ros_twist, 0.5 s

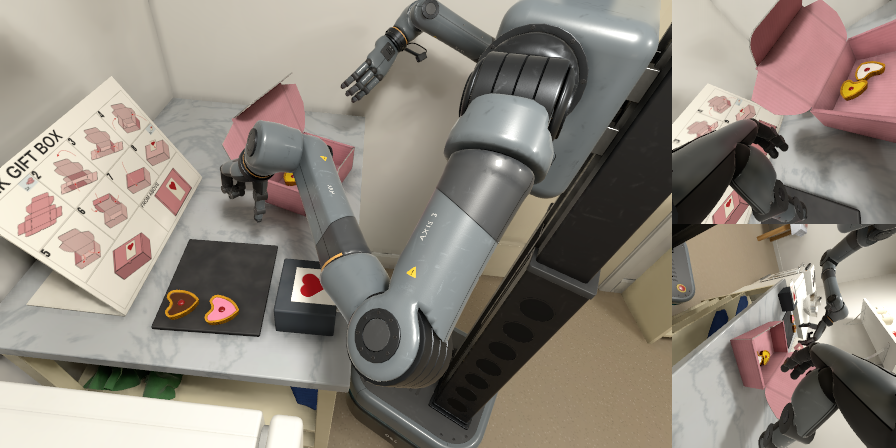R 496 -205 190, 64 22 -74, -34 94 -1, 83, tips 16 -3 124, 28 97 125, 6 97 125, -17 97 121. L 473 265 116, 5 12 -99, -95 30 -1, 71, tips 16 -3 124, 27 -90 125, 6 -90 124, -13 -40 67. Base. Camera 33 660 646, 35 -61 -71, -84 -55 6

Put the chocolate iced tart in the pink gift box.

right_twist: {linear: {x: 0.000, y: 0.000, z: 0.000}, angular: {x: 0.00, y: 0.00, z: 0.00}}
right_gripper: {position: 0.083}
right_thumb: {thumb_x: 0.000, thumb_y: 0.000, thumb_z: 0.000}
right_index: {index_x: 0.000, index_y: 0.000, index_z: 0.000}
right_middle: {middle_x: 0.000, middle_y: 0.000, middle_z: 0.000}
right_ring: {ring_x: 0.000, ring_y: 0.000, ring_z: 0.000}
left_twist: {linear: {x: -0.015, y: 0.235, z: 0.001}, angular: {x: 0.01, y: 0.00, z: 0.35}}
left_gripper: {position: 0.070}
left_thumb: {thumb_x: 0.000, thumb_y: -0.003, thumb_z: 0.000}
left_index: {index_x: 0.000, index_y: 0.000, index_z: 0.000}
left_middle: {middle_x: 0.000, middle_y: 0.000, middle_z: 0.000}
left_ring: {ring_x: 0.000, ring_y: 0.000, ring_z: 0.000}
cmd_vel: {linear: {x: 0.000, y: 0.000}, angular: {z: 0.000}}
